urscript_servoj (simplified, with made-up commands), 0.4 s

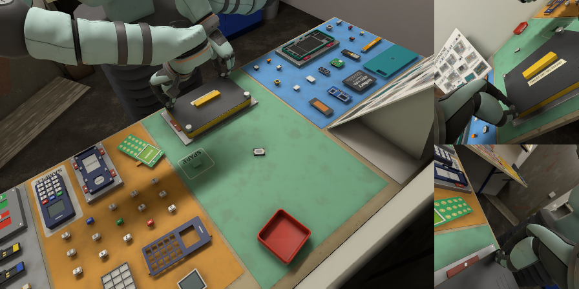R joints 86 32 -91 90 150 -115 -94, 374 -87 43, 0 0 -100, -91 -42 0, 3, tips 15 28 104, 13 49 105, 6 38 53. L joints 39 31 -57 130 67 -149 146, 375 92 43, 0 0 -100, -97 -25 0, 3, tips 15 -28 104, 14 -50 106, 6 -38 53. Torso joints 241. Base. Camera 866 -229 500, -53 29 -80, 57 81 -9
right: servoj([1.5014, 0.5570, -1.5943, 1.5632, 2.6121, -2.0048, -1.6447])
right: rq_move(245)
right: set_thumb([0.015, 0.028, 0.104])
right: set_index([0.013, 0.049, 0.105])
right: set_middle([0.006, 0.038, 0.053])
left: servoj([0.6784, 0.5348, -0.9987, 2.2719, 1.1749, -2.6051, 2.5396])
left: rq_move(246)
left: set_thumb([0.015, -0.028, 0.104])
left: set_index([0.014, -0.050, 0.106])
left: set_middle([0.006, -0.038, 0.053])
set_torso([0.241])
set_base([0.000, 0.000, 0.0000])

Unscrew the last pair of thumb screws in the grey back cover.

right: servoj([1.4811, 0.6344, -1.5832, 1.5740, 2.6172, -1.8147, -1.5179])
right: rq_move(233)
right: set_thumb([0.014, 0.025, 0.104])
right: set_index([0.016, 0.052, 0.106])
right: set_middle([0.006, 0.037, 0.054])
left: servoj([0.7894, 0.7344, -1.0975, 2.3385, 0.9892, -2.0792, 2.0762])
left: rq_move(233)
left: set_thumb([0.015, -0.025, 0.104])
left: set_index([0.013, -0.053, 0.106])
set_torso([0.240])
